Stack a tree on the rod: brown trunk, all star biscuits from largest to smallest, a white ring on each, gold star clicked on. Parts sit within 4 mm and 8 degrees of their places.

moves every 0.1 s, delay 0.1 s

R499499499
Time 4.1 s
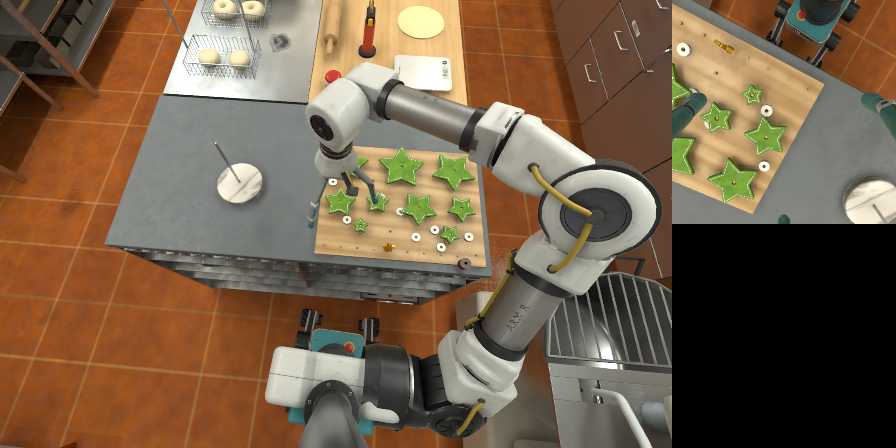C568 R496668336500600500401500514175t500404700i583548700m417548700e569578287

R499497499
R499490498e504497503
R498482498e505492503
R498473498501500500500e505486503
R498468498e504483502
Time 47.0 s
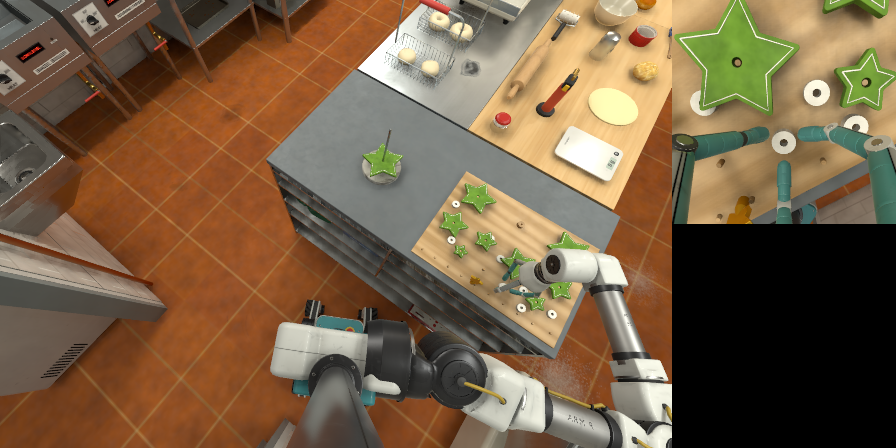C568 R632749294501600500485500401035t500476700i520512699m479512699e633661206

hold
hold
Rt500503500i498499500m502499500
Rt500505500i496498500m504498500
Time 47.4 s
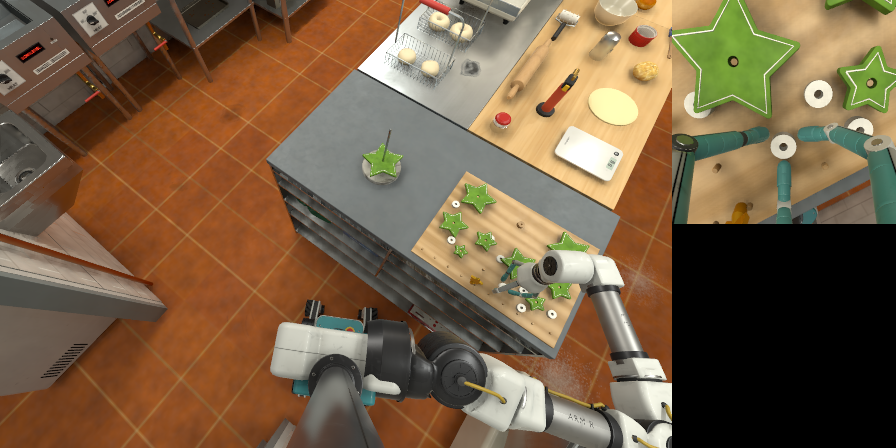C568 R632750294501600500485500401034t500476700i520511699m479512699e634661206

Rt500505500m504498500
Rt500505500i496498500m504497500
Rt500505500i496498500m504497500
Rt500505500i496498500m504497500
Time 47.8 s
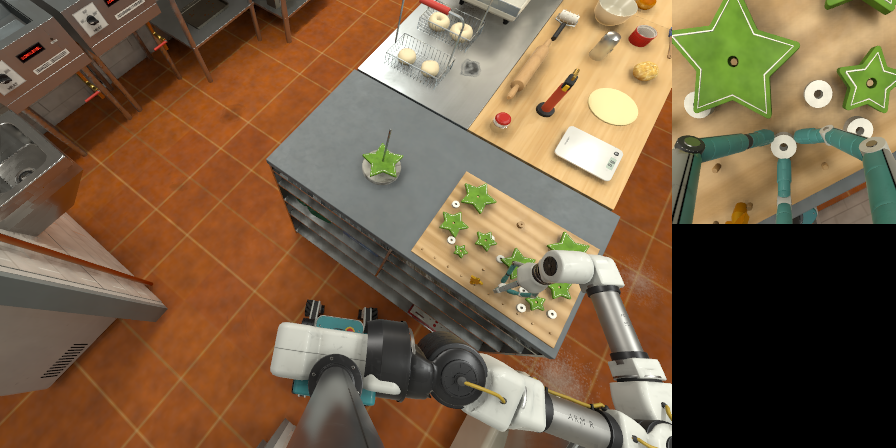C568 R632750294501600500485500401024t500483700i516509700m484510700e633661206

Rt500503499i497498499m504498499
Rt500506497i493495497m507496497
hold
Rt500505498
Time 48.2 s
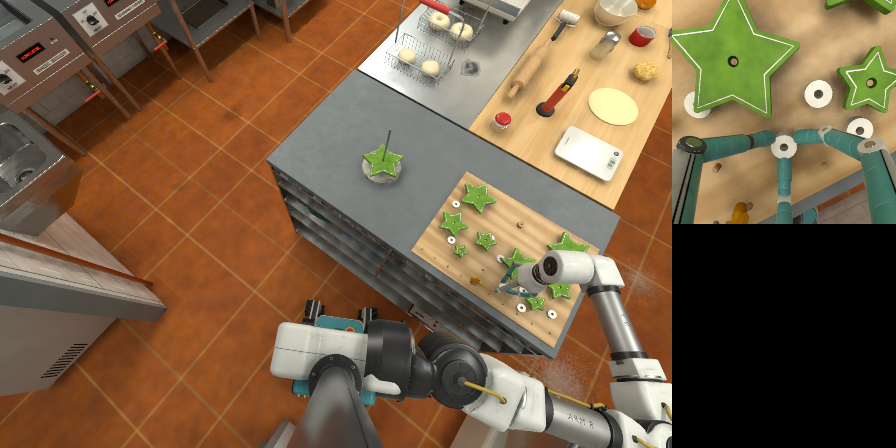C568 R632750294501600500485500401022t500484699i515509699m484509699e633661206

Ri494496498
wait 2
R498485500e499503498
R496471502e499503499
R487461513e504499509
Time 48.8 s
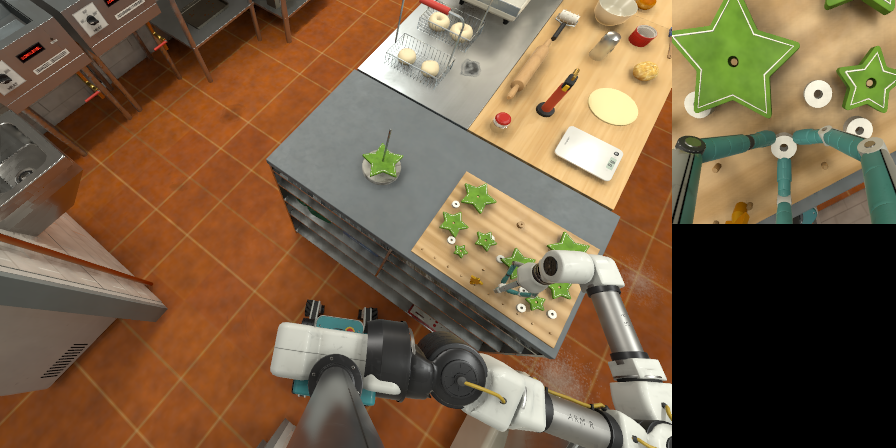C568 R632748294501600500485500401022t500484699i515509699m484509699e633661205

R477459526e510493525
R467463539e515487542
R462468546e516483552
R459471549e514480560
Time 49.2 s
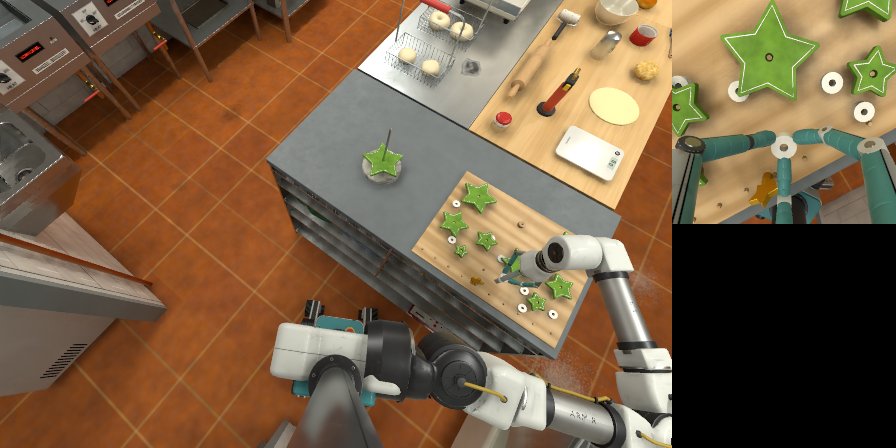C568 R625734303501600501485501401022t500484699i515509699m484509699e637657218

R458472549
R458473550
R459473549
R458473549499500501500t500504499i493497498
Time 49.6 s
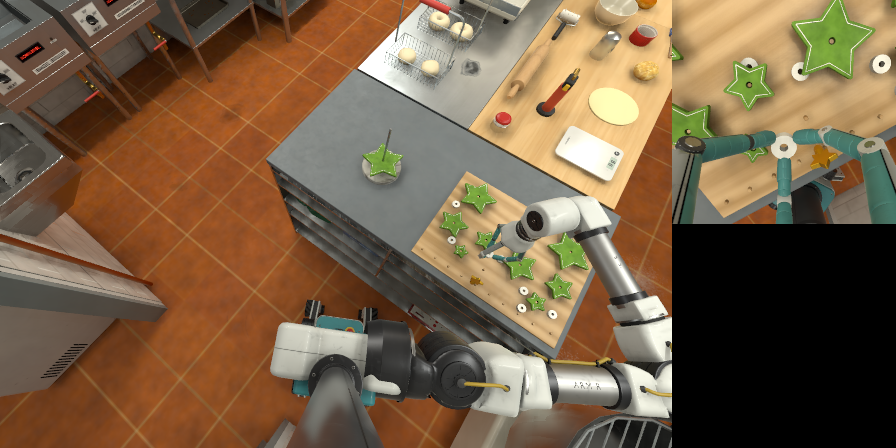C568 R613726318501600500485500401022t500484699i515509699m484509699e640651235

R459472548e494476562
R458472549e490473561
R458472548e486475559
R458473548e482477558
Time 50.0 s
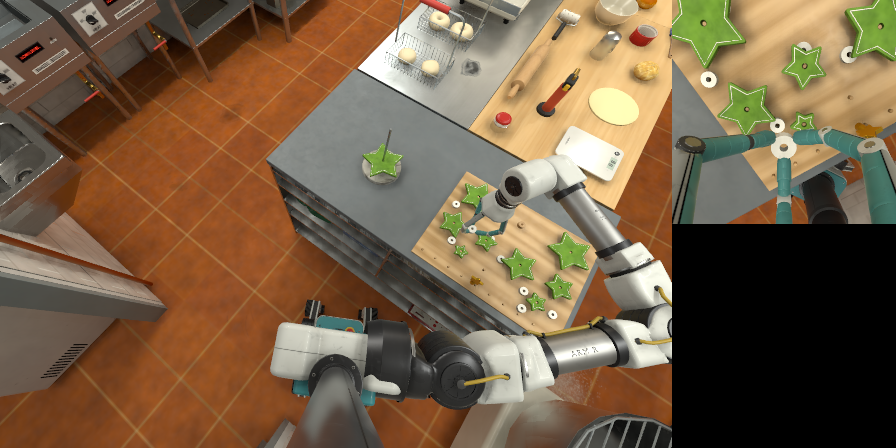C568 R599717336500600499485499401022t500484699i514509699m484509699e639643258

R458473548e479481556
R459473549e475481555
R459473549
R458473548
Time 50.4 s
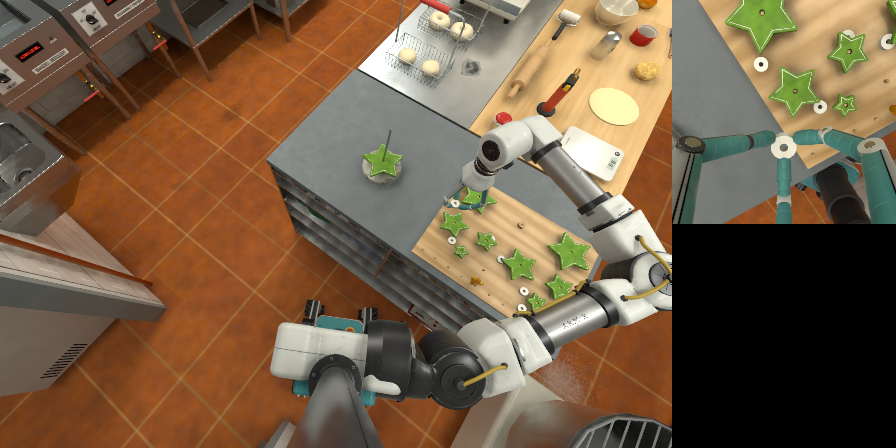C568 R585708353500600499484499401022t500484699i514509699m484509699e632635279

R458472548
R458472548
R458473549
R458473549
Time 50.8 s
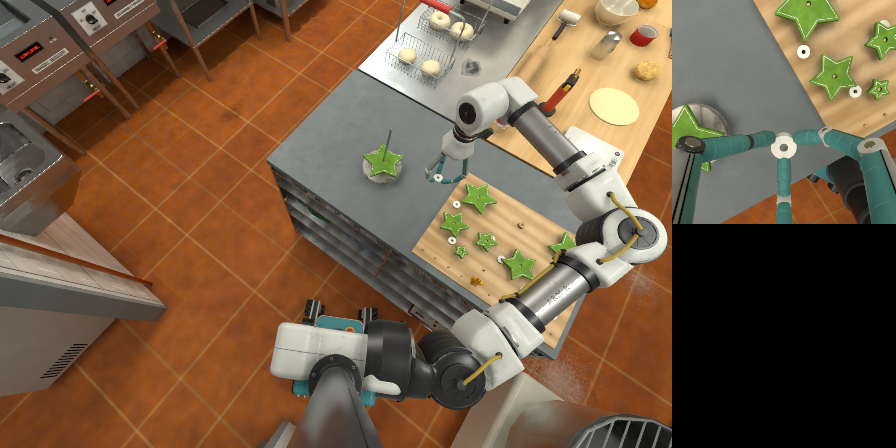C568 R569698372500600498484498401022t500484699i514509699m484509699e616627301

R458474549
R457478549500500499500
R457483550
R456490551
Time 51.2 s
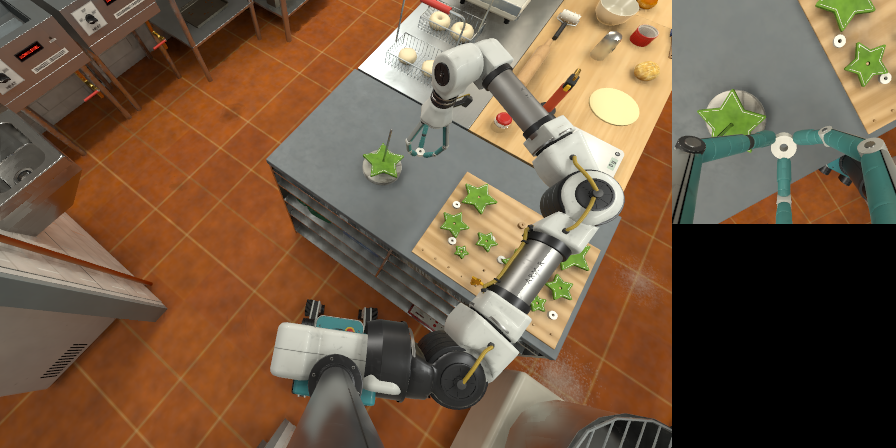C568 R555690389500600498485498401022t500484699i514509699m484509699e598624317

R457496550501500500500
R464505541
R474512529
R486511515
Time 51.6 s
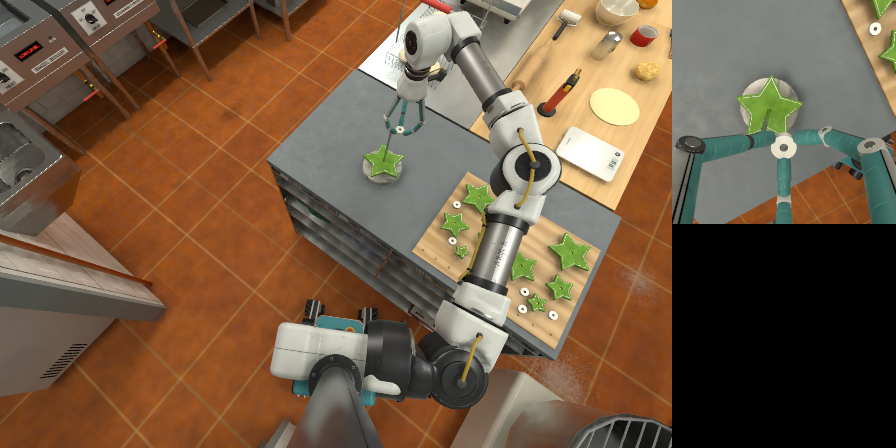C569 R542690405500600497485497401022t500484699i514509699m484509699e579627327

hold
Ri494495497m508496497
hold
R499499499
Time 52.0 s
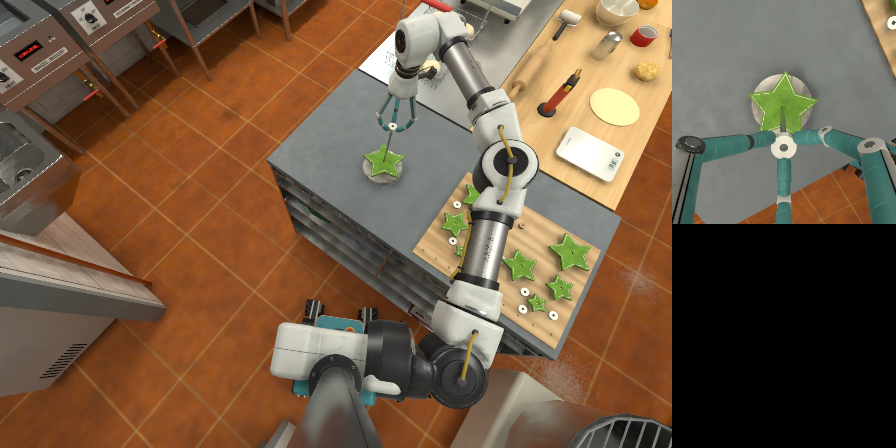C568 R540692408501600498485498401022t500483699i515508699m485509699e577628328

Ri493497498m506496498
R499501499
R499503499501500500500
R499506499
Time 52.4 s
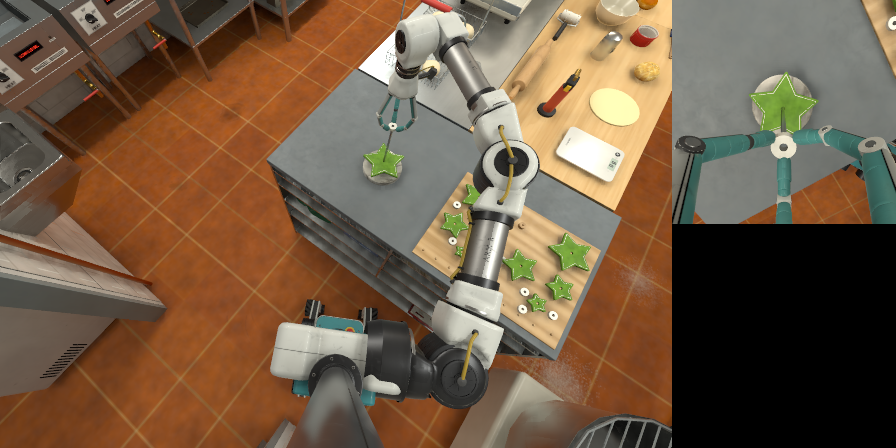C568 R540692409500600498485499401022t500483699i515509699m485509699e577628328

R499508499
R499514498502500502500
R500523497504500504500
R502536496506500508500e533518490
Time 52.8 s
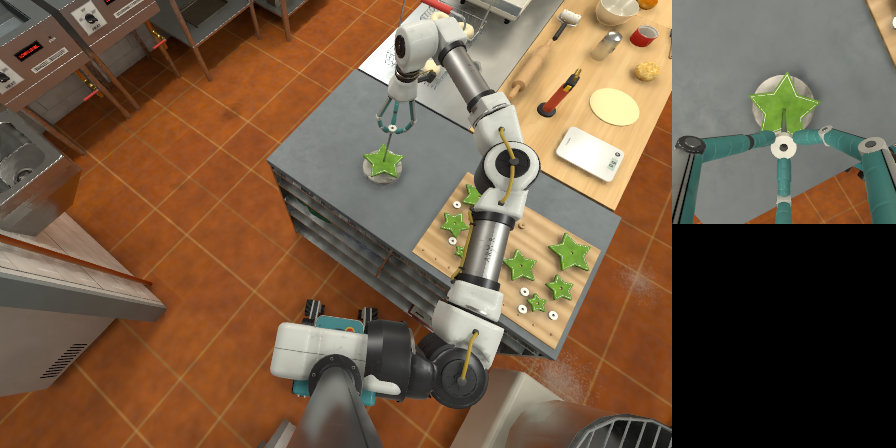C568 R540695409500600500485500401022t500483699i515509699m485509699e579629328

R503548496508500511500
R504556495510500513500
R503559495511500513500
R503559495510500511500
